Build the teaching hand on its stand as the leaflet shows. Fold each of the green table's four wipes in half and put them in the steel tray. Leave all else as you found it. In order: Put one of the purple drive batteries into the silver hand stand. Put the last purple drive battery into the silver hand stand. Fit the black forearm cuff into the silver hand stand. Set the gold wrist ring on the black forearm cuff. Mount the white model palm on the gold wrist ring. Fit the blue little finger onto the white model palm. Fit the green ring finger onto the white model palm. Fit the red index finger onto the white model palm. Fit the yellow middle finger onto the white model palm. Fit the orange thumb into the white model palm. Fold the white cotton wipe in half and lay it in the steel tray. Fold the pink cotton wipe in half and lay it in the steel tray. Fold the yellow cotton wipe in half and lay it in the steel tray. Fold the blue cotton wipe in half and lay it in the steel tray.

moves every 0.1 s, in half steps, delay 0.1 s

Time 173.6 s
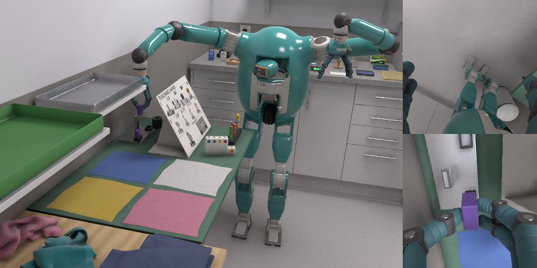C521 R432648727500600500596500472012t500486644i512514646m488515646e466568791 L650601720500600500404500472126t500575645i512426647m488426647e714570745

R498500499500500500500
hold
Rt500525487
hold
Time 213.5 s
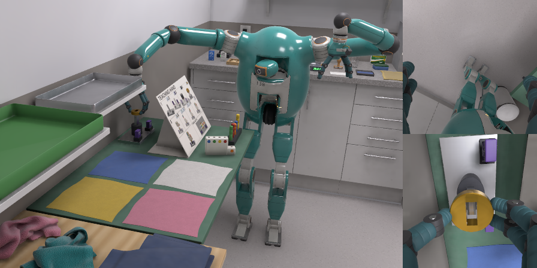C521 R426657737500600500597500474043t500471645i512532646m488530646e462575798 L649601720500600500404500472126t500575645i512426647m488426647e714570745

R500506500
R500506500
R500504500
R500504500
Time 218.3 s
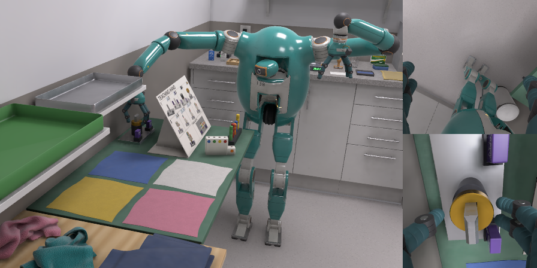C521 R425669737500600500597500474062t500460645i512539647m488538646e462581796 L649601719500600500404500472126t500575645i512426647m488426647e714570745

R501450498
R506434499502498501500
R507416497502492501500
R509408497501486498500
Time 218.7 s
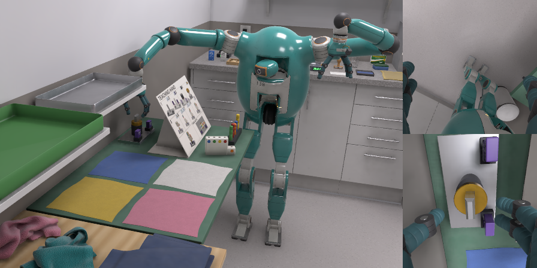C521 R426655737500600500597500477062t500460645i512539647m488538646e462574799 L649601720500600500404500472126t500575645i512426647m488426647e714570745

R512400496501482498500
R518396495500480500500
R522400493500480500500
R525408490500478500500
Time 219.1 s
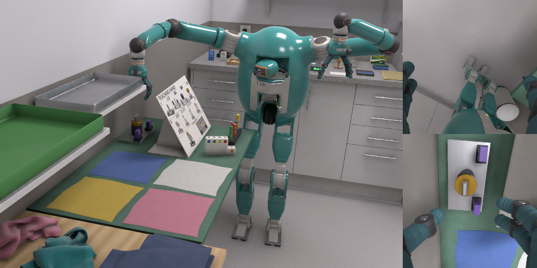C521 R430632736500600500600500491062t500460645i512539647m488538646e462565803 L649601720500600500404500472126t500575645i512426647m488426647e714570745

R529424488501478498500
R530438486503476499500
R538450482502472501500
R549458477500468500500e508480491
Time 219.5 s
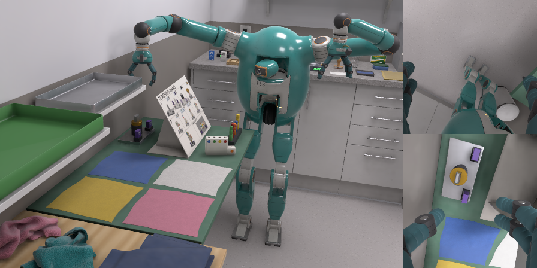C521 R437618732500600500599500511062t500460645i512539647m488538646e464561802 L649601720500600500404500472126t500575645i512426647m488426647e714570745

R556464472500466500500e512476486
R565468466500466500500e512482482
R569476464500466500500
R569482464501468498500
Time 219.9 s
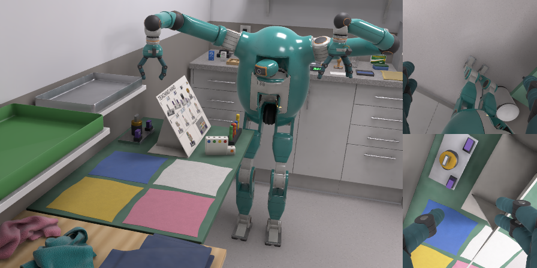C521 R451611726499600500593501536062t500460645i512539647m488538646e466557799 L650601720500600500404500472126t500575645i512426647m488426647e714570745

R568490466501468498500
R568498466500466500500
R566504465500466500500
R569506464500466500500
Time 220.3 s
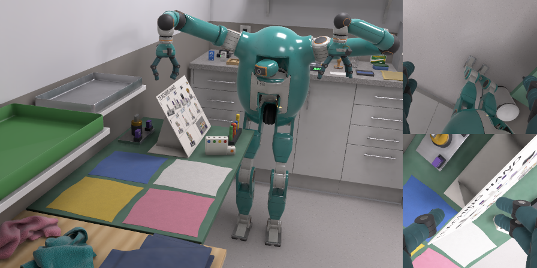C521 R465610718500600500581500558062t500460645i512539647m488538646e469556793 L649601720500600500404500472126t500575645i512426647m488426647e714570745

R569512464500468500500
R569514464500466500500
R568518466500466500500e521498464
R571520465498466499500
